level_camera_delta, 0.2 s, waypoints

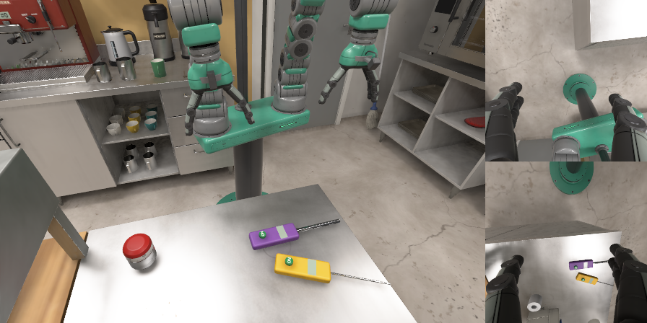R -62 293 518, 10 100 0, 97 -10 23, 126, tips 0 -75 146, 12 74 147, -12 74 147. L 298 307 674, 0 100 0, -100 0 -9, 126, tips 0 75 145, 12 -74 147, -12 -74 147. Camera 538, -1 62 78, 100 2 0

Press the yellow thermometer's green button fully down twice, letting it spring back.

R538514465498496495500 L500500500500500500500
